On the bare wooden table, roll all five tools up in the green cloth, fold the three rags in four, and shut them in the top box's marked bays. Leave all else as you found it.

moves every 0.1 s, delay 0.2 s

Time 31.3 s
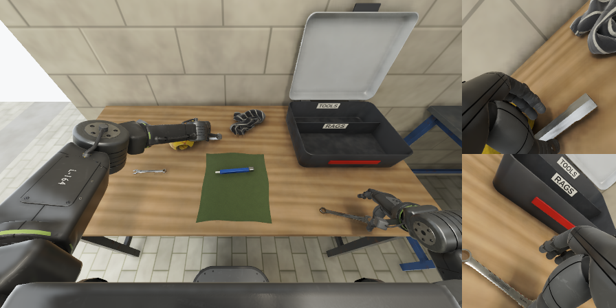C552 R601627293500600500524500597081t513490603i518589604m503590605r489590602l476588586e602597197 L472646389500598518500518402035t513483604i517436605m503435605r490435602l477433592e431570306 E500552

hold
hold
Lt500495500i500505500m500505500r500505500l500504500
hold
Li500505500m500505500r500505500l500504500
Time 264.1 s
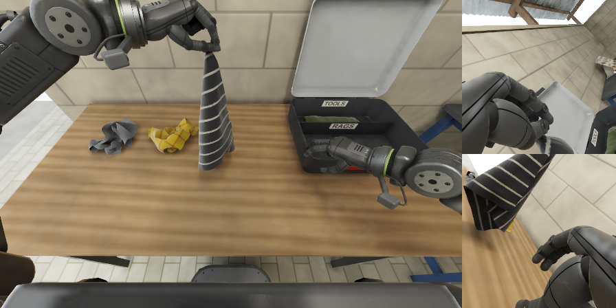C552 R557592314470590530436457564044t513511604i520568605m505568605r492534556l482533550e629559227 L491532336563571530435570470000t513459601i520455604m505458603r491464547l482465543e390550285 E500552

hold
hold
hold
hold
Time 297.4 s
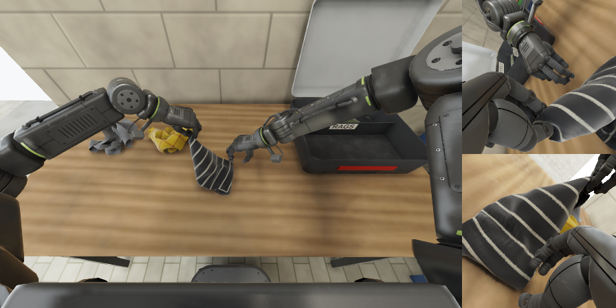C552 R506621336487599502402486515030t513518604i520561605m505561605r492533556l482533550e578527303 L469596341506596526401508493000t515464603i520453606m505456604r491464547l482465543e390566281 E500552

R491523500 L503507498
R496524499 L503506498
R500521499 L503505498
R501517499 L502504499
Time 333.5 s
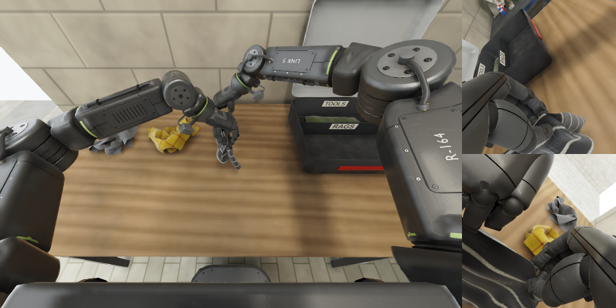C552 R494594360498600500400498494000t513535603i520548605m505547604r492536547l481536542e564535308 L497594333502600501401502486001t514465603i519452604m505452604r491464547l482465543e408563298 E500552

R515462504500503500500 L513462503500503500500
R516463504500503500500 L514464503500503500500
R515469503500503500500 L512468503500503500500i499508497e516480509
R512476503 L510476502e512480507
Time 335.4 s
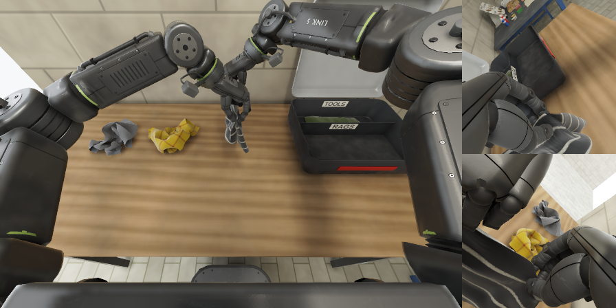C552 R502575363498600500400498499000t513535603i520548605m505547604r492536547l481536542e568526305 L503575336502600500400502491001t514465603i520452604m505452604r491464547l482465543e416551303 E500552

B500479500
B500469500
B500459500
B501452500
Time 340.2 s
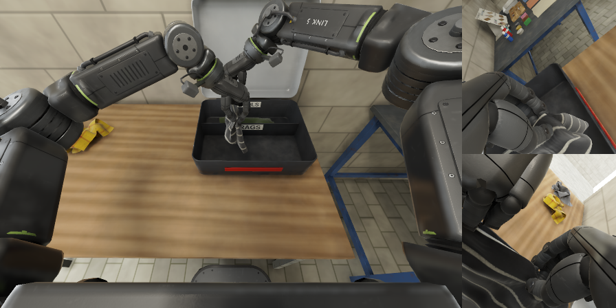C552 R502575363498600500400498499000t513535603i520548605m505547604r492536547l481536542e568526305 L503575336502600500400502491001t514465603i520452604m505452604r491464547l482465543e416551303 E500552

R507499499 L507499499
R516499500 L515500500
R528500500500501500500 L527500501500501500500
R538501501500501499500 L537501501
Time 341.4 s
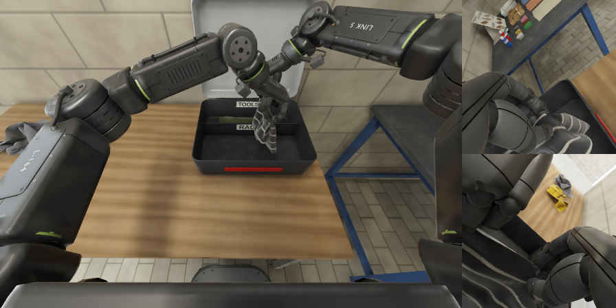C552 R528576365499600500400499501000t513535603i520548605m505547604r492536547l481536542e582527301 L529576338501600500400501493001t514465603i520452604m505452604r491464547l482465543e437550309 E500552

R540509499 L540510498
R541513499 L540513498
R540517499e510509498 L540517498e539499496
R539520498e513514496 L539520498e538494496
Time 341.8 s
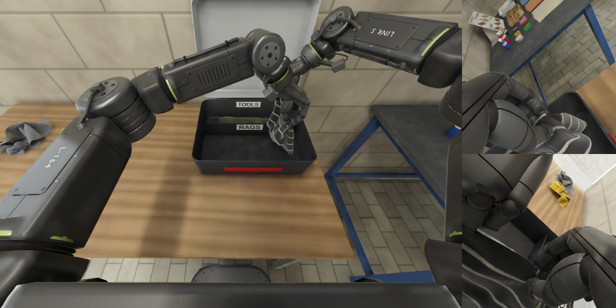C552 R541579365499600500400499501000t513535603i520548605m505547604r492536547l481536542e589529298 L542579338501600499400501493001t514465603i520452604m505452604r491464547l482465543e449549310 E500552

R535523498e511515498 L535523499e535494494
R531527498 L530526499
R526532498 L526531499m499507497
R521536499 L521536499
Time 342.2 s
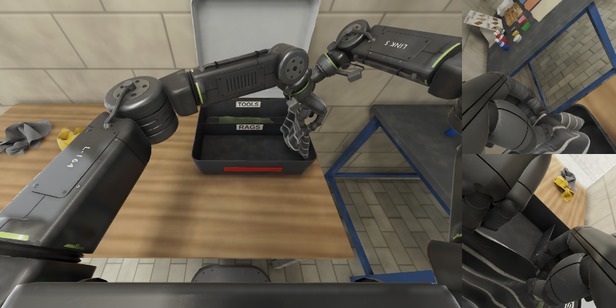C552 R554586365499600500400499501000t513535603i520548605m505547604r492536547l481536542e594533296 L554586338501600499400501493001t514465603i520452604m505452604r491464547l482465543e461548309 E500552

R513539499 L513540499
R504541499 L504541499
R493539498 L492539499
R483534498 L482535498
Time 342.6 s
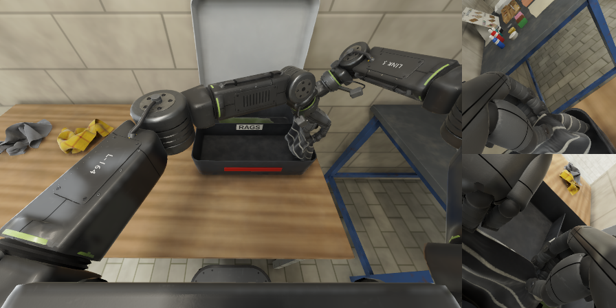C552 R560598365499600500400499501000t513535603i520548605m505547604r492536547l481536542e596539296 L561598338501600499400501493001t514465603i520452604m504452604r491464547l482465543e470553307 E500552

R473529498 L472530498
R466526499 L466526499
R463526499 L463526499
R463526499 L464526499
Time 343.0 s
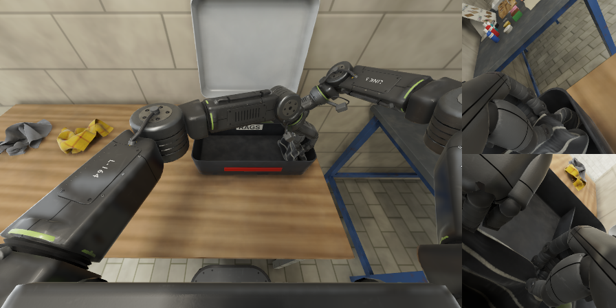C552 R555609365500600500400500501000t513535603i520548605m505547604r492536547l481536542e595545298 L556609338501600500400501493001t514465603i520452604m504452604r491464547l482465543e465560307 E500552

R465527498 L465527498
R466527498 L466527499
R467528498 L466528498
R468527499 L467528499e475513498
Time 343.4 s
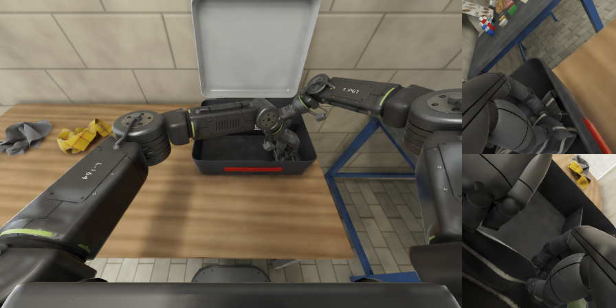C552 R544618365500600500400500501000t513535603i520548605m505547604r492536547l481536542e590549301 L545618338502600500400502493001t514465603i520452604m504452604r491464547l482465543e454565308 E500552

R473524499 L472524499
R479518498 L479518499
R487511499 L487511499
hold
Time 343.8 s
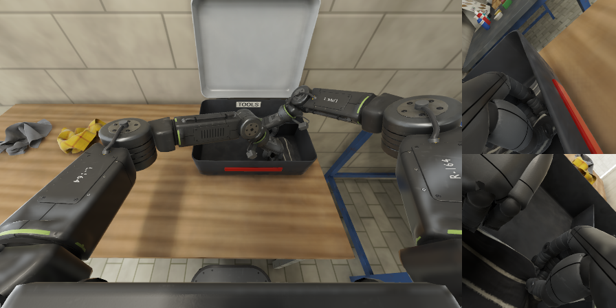C552 R535627365500600500400500501000t513535603i520548605m505547604r492536547l481536542e584554304 L535627338502600500400502493001t514465603i520452604m504452604r491464547l482465543e446570308 E500552

hold
hold
hold
hold
hold
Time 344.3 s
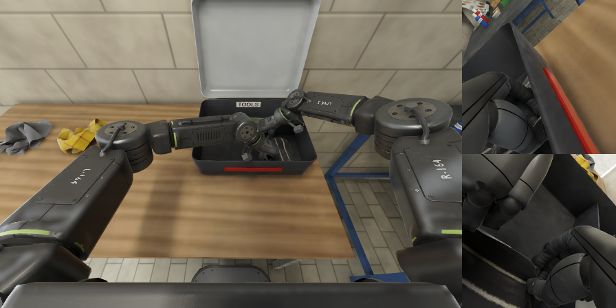C552 R532629365500600500400500501000t513535603i520548605m505547604r492536547l481536542e582556305 L533629338501600500400501493001t514465603i520452604m504452604r491464547l482465543e443571307 E500552

R498499498 L498499499
hold
hold
R499498499
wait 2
R499499499
Rt502515494i498492497m500493497r500500501l500499501 Lt501487495i499507498m500506498
R498499499t501507498i499496499m500497499r500499503l500500502 L498499498t500489496i499506498m500505498
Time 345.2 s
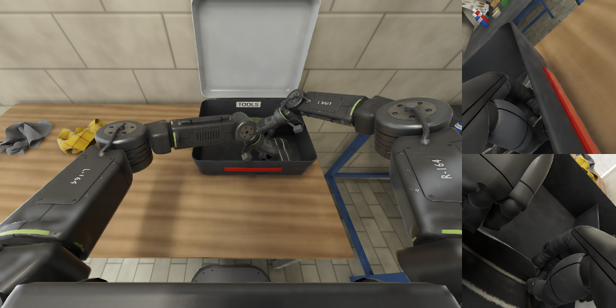C552 R532629365500600500400500501000t513535603i520548605m505547604r492536547l481536542e582555305 L533629338501600500400501493001t514465603i520452604m504452604r491464547l482465543e443571307 E500552

R497499499t500496500i500502500m500503500r500498507l501498505 L497499499t500490496i499505498m500504498r500500501l500500501
R496499498t499492501i500503500m500505500r500499504l501498506 L496499499t500497499i499502500m501501500r500501503l500500502
Rt499489501i500506500m500507501 L496499499t499507501i500496501m501495501r500502507l501502506
R497499498t500491501r500500502l500499502 Lt499510501i500494500m501494501r500501505l500501504
R497499499t500494501i500505501m500505501l500500501 L497499498t498511501i501493500m500493501
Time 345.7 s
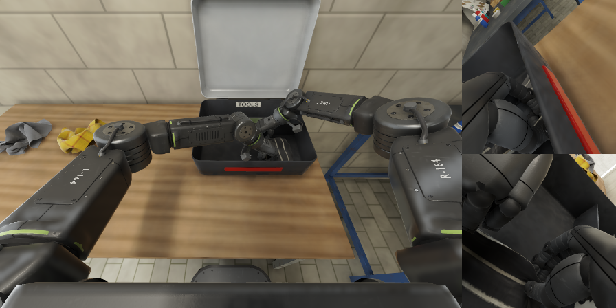C552 R531629365500600500400500501008t513530604i520550605m505550604r492534552l482533548e581555305 L532629338501600500400501493002t514466603i519451605m505452604r492465549l482465544e442571307 E500552

R496499499t500496500i500504500m500504500l500500501 L497499498t499508501i500494500m500494500r500500502l500500501
Rt500496500i500505500m500505500r500500502 L496499499m500496500l500500501
R497499499t500496500i500504500m500504500 L496499499t500505500i500496500m500496500l500500501
R497499499t500496500i500503500m500503500 L496499499t500505500i500496500m500496500r500500501l500500501
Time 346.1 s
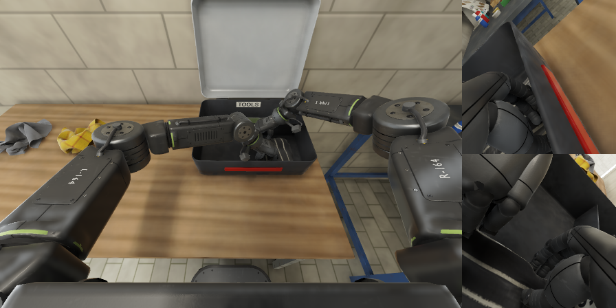C552 R530629365500600500400500501022t512522604i520556605m505557605r492534554l482533550e581555305 L531629338501600500400501493021t512477604i520444605m505444605r492466554l482467548e441571307 E500552

R497499499t500496500i500504500m500504500 L497499499t500506500i500495500m500495500
R496499498t500496500i500504500m500504500 L497499499t500504500
Rt500495500i500505500m500505500 L497499499t500505500i500495500m500495500
R497499498 L497499499l501500501
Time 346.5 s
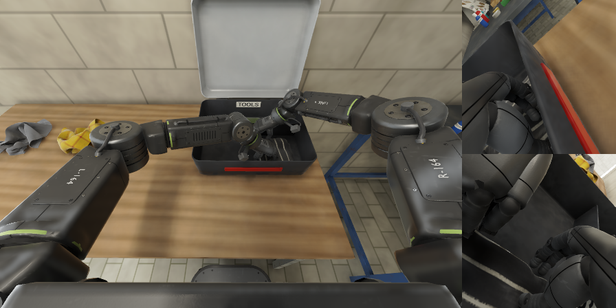C552 R530629365500600500400500501031t512517604i520561605m505561605r492534555l482533550e580555305 L530629338501600500400501493032t512483605i520439605m505438605r492466555l482467549e441571307 E500552

hold
hold
Ll500501500
hold
hold
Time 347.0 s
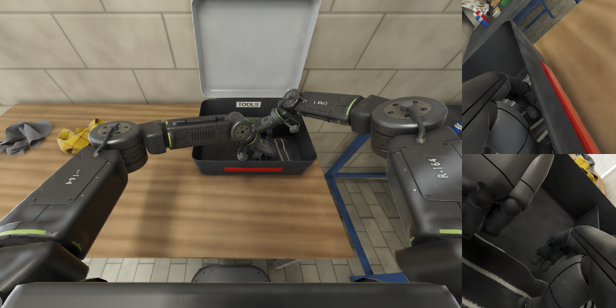C552 R529629365500600500400500501040t512513604i520565605m505566605r492534555l482533550e580555305 L529629338501600500400501493040t512487604i520435605m506434605r492466555l482467550e440571307 E500552

R497490499500501500500 L498490499
R495479499 L496479500501499500500
R494463498500502500500 L492464500501497500500
R494452497500503500500e505468498 L487453500501494499500e481473503
R497445496500506501500 L481445499500490499500e476467502
R500443494500509502500 L476443498500486499500e470465499
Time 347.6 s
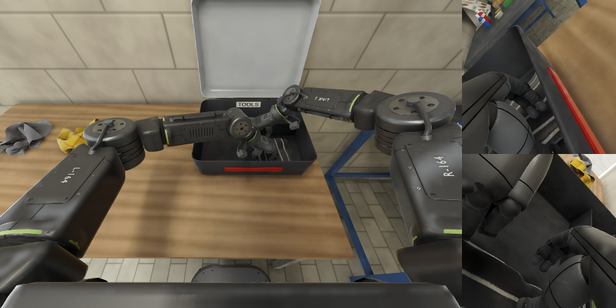C552 R528624365500600500400500502040t512513604i520565605m505566605r492534555l482533550e581552305 L529624338501600501400501492040t512487604i520435605m506434605r492466555l482468550e438568307 E500552

R504446493500512503500 L471446497500483498500e467467496
R507452491500514503500 L467452496500481498500e463470492
R513459488500516504500 L462459495500480498500
R519465485500517504500 L457465493500480497500
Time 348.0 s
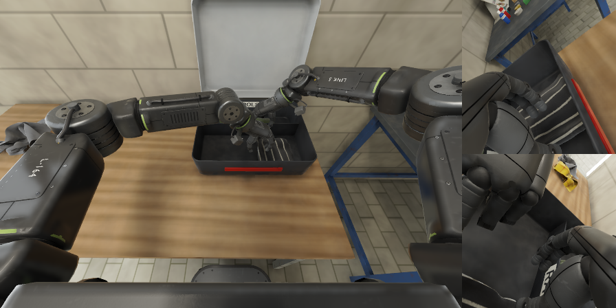C552 R528606364498600501401498511040t512513604i520565605m505566605r492534555l482533550e586539302 L522606338503600501402503478040t512487604i520435605m506434605r492466555l482468550e429557307 E500552

R526470481500519503500 L452471491501480497500
R531475478501520503500e537483466 L449477490501481497500
R530482479501518503500e535492468 L453483490501484498500
R525489482501515503500e530500473 L462490492501488498500
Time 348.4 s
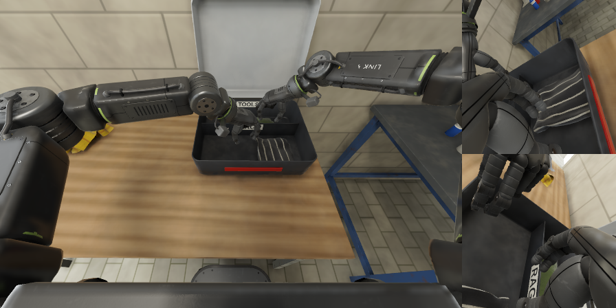C552 R533594360495600502405494529040t512513604i520565605m505566605r492534555l482533550e595530294 L509594337505600503410506457040t512487604i520435605m506434605r492466555l482468550e415549302 E500552

R516494489e518503484 L476495495501492499500
R508498494 L488498497
L495499499
hold
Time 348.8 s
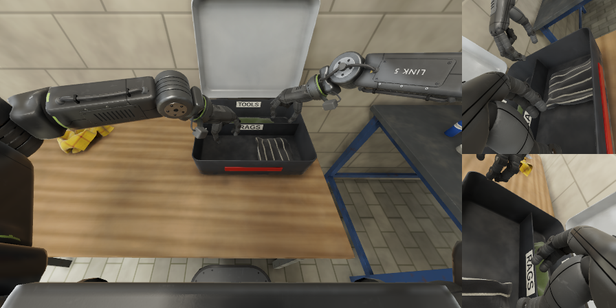C552 R542590355492600504412491546040t512513604i520565605m505566605r492534555l482533550e606528285 L496590335507600505418509444040t512487604i520435605m506434605r492466555l482468550e403548296 E500552

hold
hold
B500502500
B500507500
